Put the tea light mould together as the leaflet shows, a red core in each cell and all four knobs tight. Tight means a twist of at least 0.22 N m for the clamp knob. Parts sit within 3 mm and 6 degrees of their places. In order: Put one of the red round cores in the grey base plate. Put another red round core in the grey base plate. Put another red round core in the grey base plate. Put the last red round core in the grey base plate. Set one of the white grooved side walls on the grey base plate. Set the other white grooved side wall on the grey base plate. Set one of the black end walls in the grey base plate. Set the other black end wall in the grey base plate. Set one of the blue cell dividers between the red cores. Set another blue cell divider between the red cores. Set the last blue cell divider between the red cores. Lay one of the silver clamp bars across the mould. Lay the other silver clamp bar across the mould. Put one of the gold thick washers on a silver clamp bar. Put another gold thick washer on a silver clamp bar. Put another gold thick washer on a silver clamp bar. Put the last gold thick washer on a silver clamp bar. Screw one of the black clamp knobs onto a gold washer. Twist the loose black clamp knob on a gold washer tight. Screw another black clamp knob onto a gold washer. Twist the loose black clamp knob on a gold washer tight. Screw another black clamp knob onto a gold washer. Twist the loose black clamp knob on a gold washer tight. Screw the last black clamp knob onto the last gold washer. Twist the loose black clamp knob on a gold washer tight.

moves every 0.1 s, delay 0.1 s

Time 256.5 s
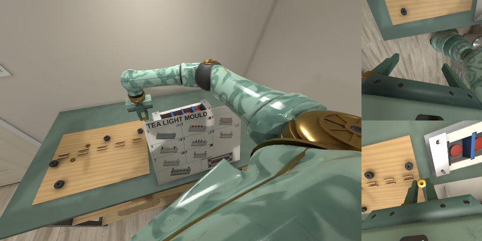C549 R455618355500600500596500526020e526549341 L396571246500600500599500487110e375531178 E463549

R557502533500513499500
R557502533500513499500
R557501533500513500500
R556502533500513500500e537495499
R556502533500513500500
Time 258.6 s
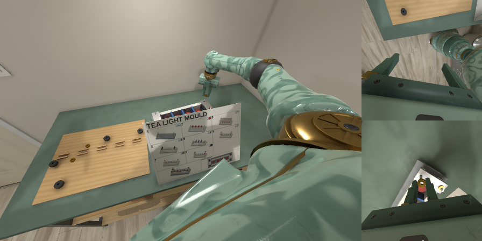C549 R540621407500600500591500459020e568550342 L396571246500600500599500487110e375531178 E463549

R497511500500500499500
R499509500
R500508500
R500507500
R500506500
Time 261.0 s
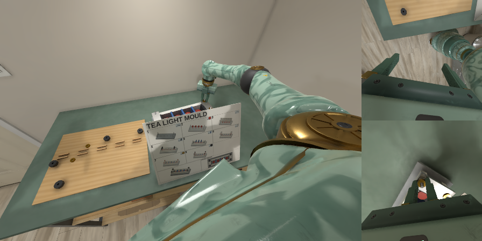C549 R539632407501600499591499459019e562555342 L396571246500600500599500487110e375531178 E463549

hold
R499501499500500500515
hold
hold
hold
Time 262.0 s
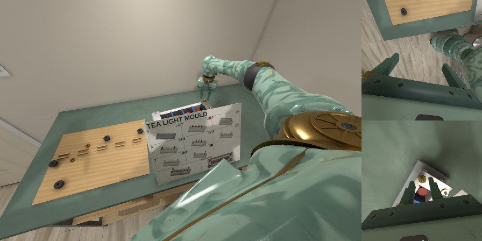C549 R539625407501600500591499459034e564552342 L396571246500600500599500487110e375531178 E463549

hold
R500498500
hold
hold
B501502500
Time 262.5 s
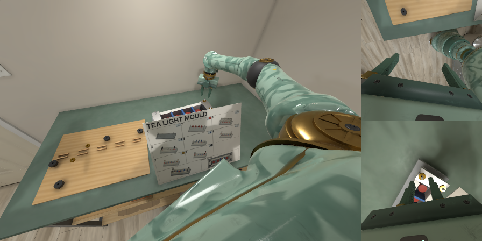C549 R539621407500600499591500459034e566549342 L396571246500600500599500487110e375531178 E463549

B504509500
B508519500
B512529500
B515538501
B518546501
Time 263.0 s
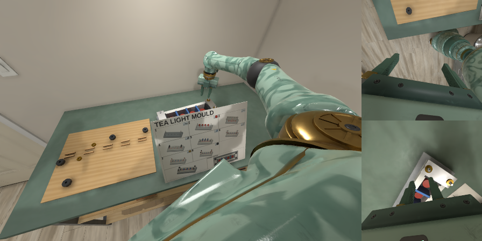C549 R539622407500600499591500459034e568549342 L396571246500600500599500487110e377531179 E463549

B521552500
B524557500
B526562501
B526564501
B526564501
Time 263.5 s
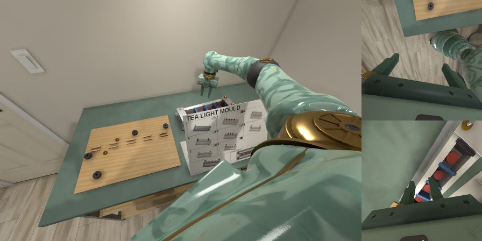C549 R539622407500600499591500459034e569549343 L396571246500600500599500487110e378531179 E463549

B526562501
B524559501
B522554500
B520548500
B517540501
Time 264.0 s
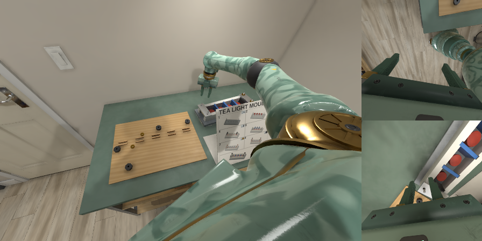C549 R539621407500600499591499459034e569549343 L396571246500600500599500487110e378531179 E463549

B513531501
B508522500
B504512500
hold
hold
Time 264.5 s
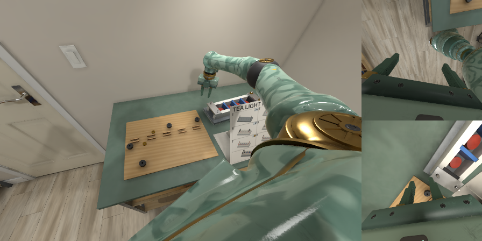C549 R539621407500600500591499459034e567549342 L396571246500600500599500487110e376531179 E463549

hold
hold
hold
hold
hold
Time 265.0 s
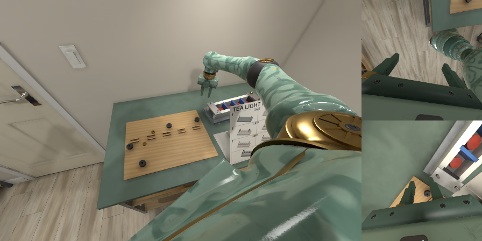C549 R539621407500600499591500459034e566549342 L396571246500600500599500487110e375531178 E463549

hold
hold
R498499497500499500506
R486499488500497500500
R471498477500494500500
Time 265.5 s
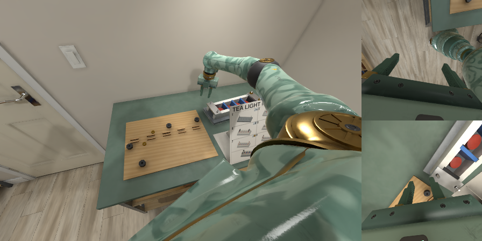C549 R538621406500600499592500460040e566549342 L396571246500600500599500487110e375531178 E463549

R459498467500491500500
R452497461500490500500
R449497459500489500500
R448497458500489500500
R448498458499489500500e482497505
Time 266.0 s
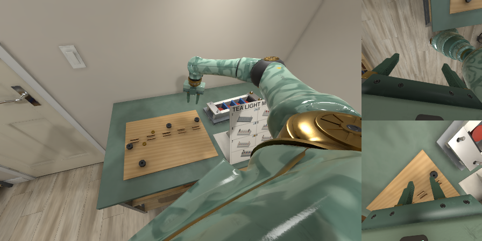C549 R515620388500600500597500476040e569548342 L396571246500600500599500487110e375531178 E463549

R448498458499489500500
R448497458499489501500
R449498458500489501500
R449498459500489500500
R449498459500489500500
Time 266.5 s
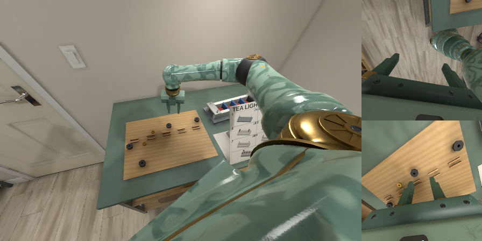C549 R487620365500600500600500496040e557548344 L396571246500600500599500487110e375531178 E463549

R448497459500489500500
R449497459500489500500
R449498459499489501500
R451502460499489501500
R460520468500490500500
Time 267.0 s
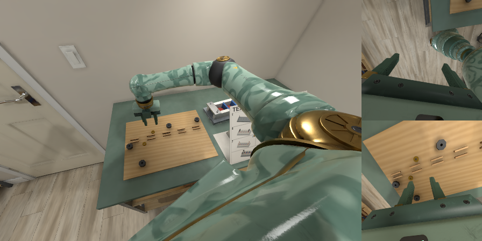C549 R460619344500600500599500516040e533548343 L396571246500600500599500487110e375531178 E463549

R472539477501491500500
R486549488500495501500
R496548497
R501539501
R501528501
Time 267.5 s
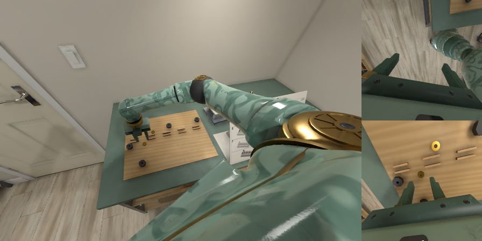C549 R449639335501600499597500526040e519560336 L396571246500600500599500487110e375531178 E463549

R501515501
hold
hold
R502500500
R501501500
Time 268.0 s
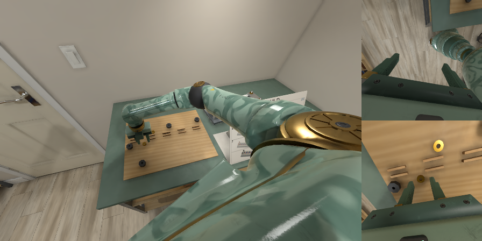C549 R450645335500600500597500526040e518565335 L396571246500600500599500487110e375531178 E463549

R499504500
R498508500500499500500
R499512499
R500513500
R500509500
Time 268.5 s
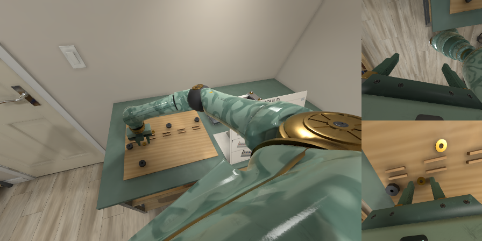C549 R449649335500600500596500527040e517567333 L396571246500600500599500487110e375531178 E463549

hold
hold
R501499500500500500460
hold
hold
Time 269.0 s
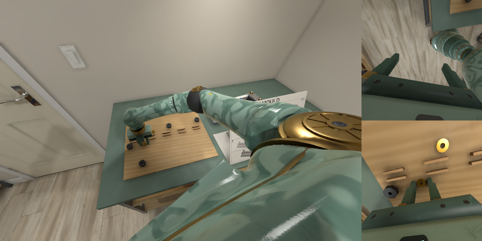C549 R449650335500600500596500527019e517568333 L396571246500600500599500487110e375531178 E463549

hold
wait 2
R500482500
R500462500e505476512
R501446500e507467514
R503440500500501500500e509464514
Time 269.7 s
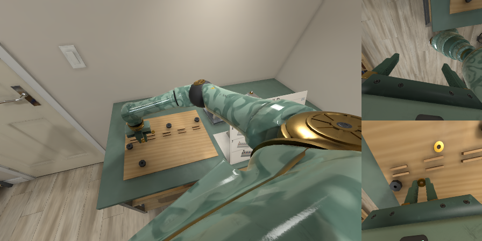C549 R449640335499600500596500527019e518564335 L396571246500600500599500487110e375531178 E463549

R514443505500504500500
R529454511499507499500
R545473518499510499500
R556491523499511499500
R561500524499511499500
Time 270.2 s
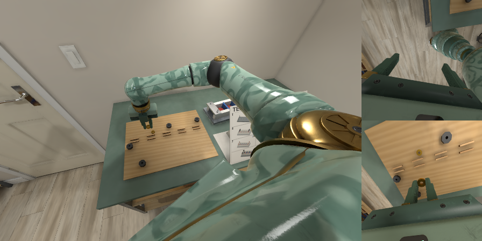C549 R463618341499600500599501516019e532548343 L396571246500600500599500487110e375531178 E463549

R561501525500511499500
R561501525500511499500
R561502525500511499500
R561502525500511500500
R561502525500511500500
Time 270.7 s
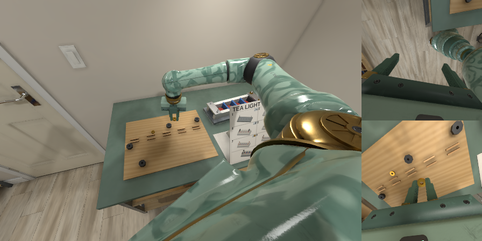C549 R495619355500600500600500496019e562546343 L396571246500600500599500487110e375531178 E463549

R561502524500511499500
R560502525500511499500
R559501525500510500500
R559501524500510500500
R559501524500511500500
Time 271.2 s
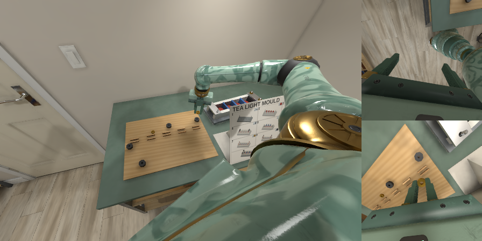C549 R526620368499600500597501477019e586545335 L396571246500600500599500487110e375531178 E463549

R557502523500510499500
R550502520500509499500
R541501517500507500500
R530500513501505500500
R520500508501504499500
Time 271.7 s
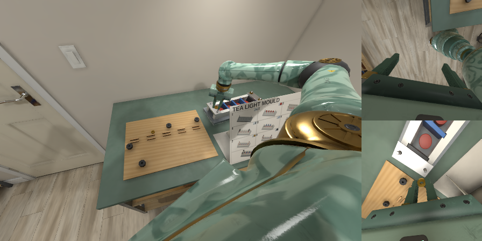C549 R552621379499600500592500461019e597543327 L396571246500600500599500487110e375531178 E463549

R510500504
R503499501500501500500
R500499500
hold
R500501500
R499505500
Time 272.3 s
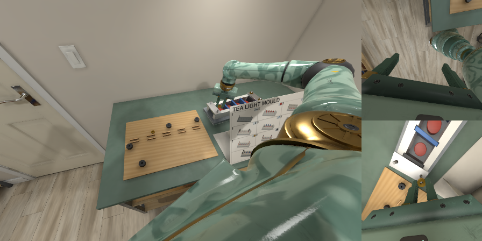C549 R556621381500600500591500459019e599543326 L396571246500600500599500487110e375531178 E463549

R497509499
R497510499
R499509500
R500507500
R501507500
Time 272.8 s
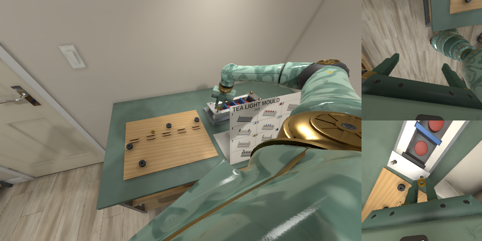C549 R555625380500600500591500459019e597544327 L396571246500600500599500487110e375531178 E463549

R501507500
R500506500
R500503499
hold
hold
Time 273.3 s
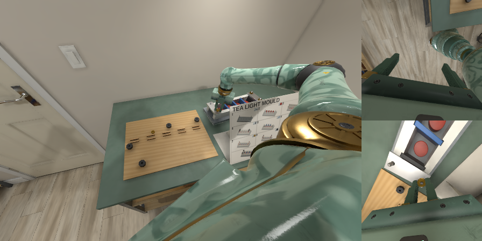C549 R556628381500600500591500459019e597545327 L396571246500600500599500487110e375531178 E463549

hold
R499503499504500498500
R499506498508500496500
R500507498506500497500
R499506498
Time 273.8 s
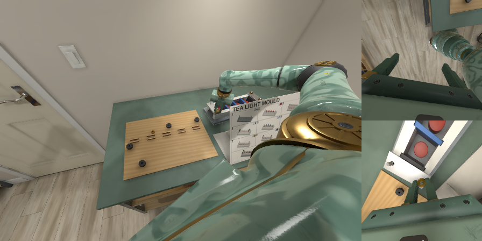C549 R555630380504600508591500459019e597545327 L396571246500600500599500487110e375531178 E463549

R499506499496500503500
R499505500492500504500
R499502500494500503500
R500501500498500501500
hold
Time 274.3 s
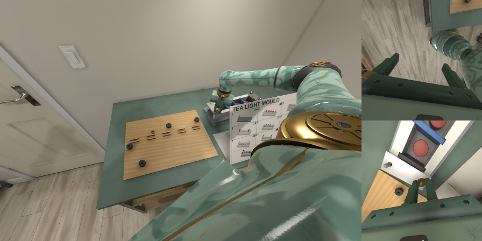C549 R555632380500600501591500459019e596546328 L396571246500600500599500487110e375531178 E463549

hold
R500501500500500500515
hold
R500501500
hold
R500492499500499500500
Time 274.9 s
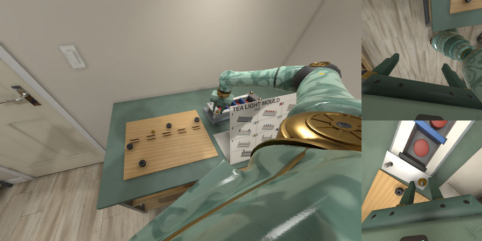C549 R555632380500600500591500459034e596546328 L396571246500600500599500487110e375531178 E463549

R498475499500498500500
R485465496500495501500
R465469490500492500500e494491506
R449480486499489500506e482496514
R441490486499488500500e472501520
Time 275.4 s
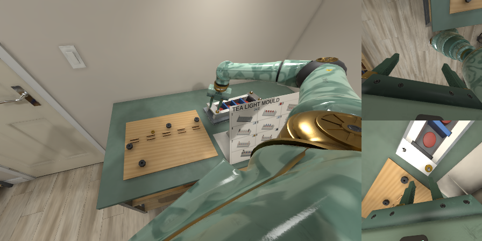C549 R545619378500600501594500467034e596543328 L396570246500600500599500487110e375531179 E463549

R438498485499488500500
R438500484500489500500
R438500484500488500500
R437499484500488500500
R437499484500488500500
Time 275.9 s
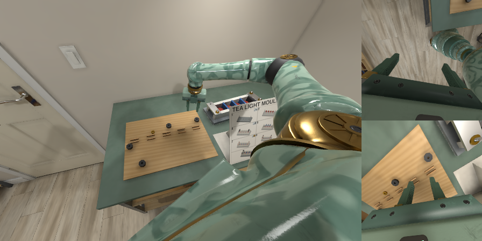C549 R512619370500600500599500489040e578545338 L396571246500600500599500487110e375531178 E463549

R438499484500489501500
R438499484500489501500
R438499484501488501500
R438500484501488500500e444501502
R438501484500488500500
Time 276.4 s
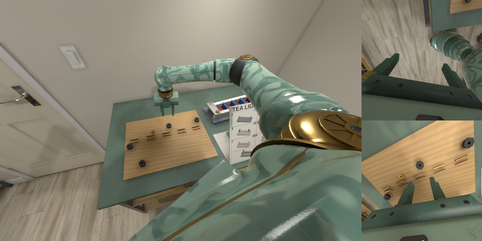C549 R479618361500600500599500510040e551548344 L396571246500600500599500487110e375531178 E463549

R446512487500489501500
R461533490500491501500
R478547495501493501500
R492550499
R499543500
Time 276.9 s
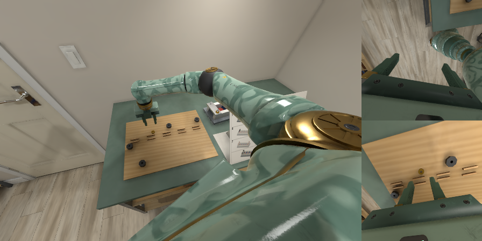C549 R458633355501600499596500527040e526556340 L396571246500600500599500487110e375531178 E463549

R501533500
R502521501
hold
hold
hold
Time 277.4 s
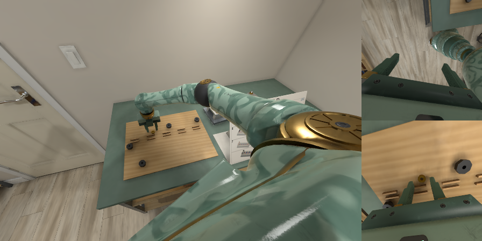C549 R458645355500600500596500527040e523564337 L396571246500600500599500487110e375531178 E463549

hold
hold
R501500500
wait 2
R500500500
hold
R500501500
R500504500
R499507500
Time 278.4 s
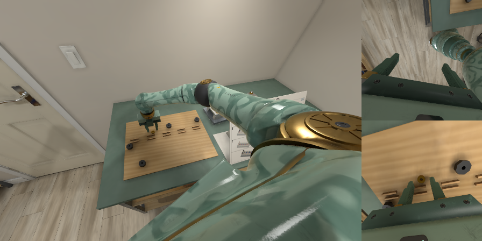C549 R458645356500600500596500527040e523564337 L396571246500600500599500487110e375531178 E463549

R499511499500501500500
R500513499
R500509500500500500500
hold
R500499500
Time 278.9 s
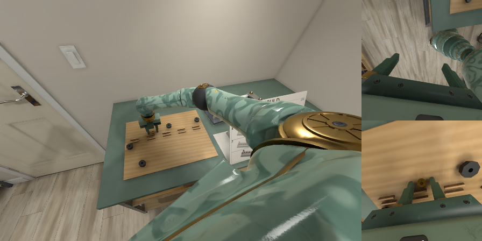C549 R458651356500600500597500526040e521567335 L396571246500600500599500487110e375531178 E463549

R501499500500500500460
hold
hold
hold
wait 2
R500482499
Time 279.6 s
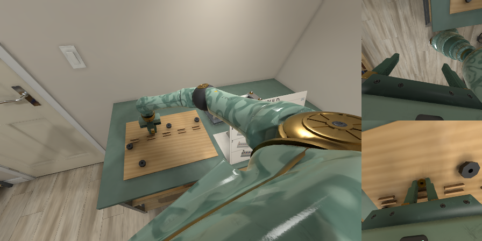C549 R458651356500600500597500526021e521567335 L396571246500600500599500487110e375531178 E463549

R500462499
R500447500e511468514
R503441501
R514443506499504499500
R527453512499508500500
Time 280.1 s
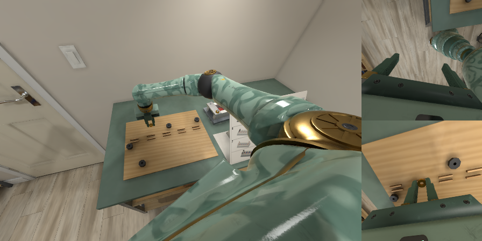C549 R458631356499600501597500526021e526556340 L396571246500600500599500487110e375531178 E463549

R543473520499511500500
R554491525499512499500
R558500527499512499500
R558501527500512499500
R558501527500512500500
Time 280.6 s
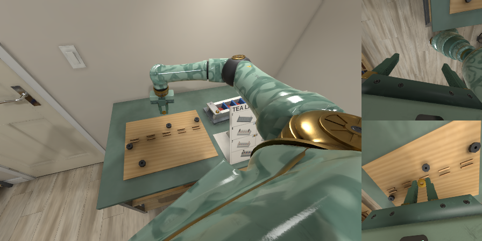C549 R480618367500600500600500508021e548548344 L396571246500600500599500487110e375531178 E463549

R558502528500513500500
R559502528500513500500
R558502527500512499500
R557502527500512499500
R557502527500512500500
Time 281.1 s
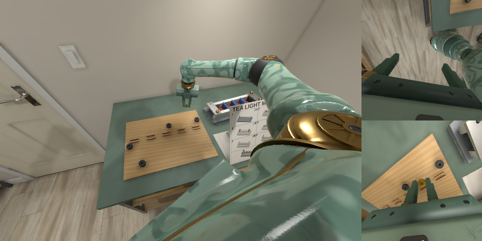C549 R511619382500600500599500485021e569547341 L396571246500600500599500487110e375531178 E463549

R557502527500512500500
R555501526500511500500
R548501523501510499500
R540501519501508499500e506497498
R528500514501506500500
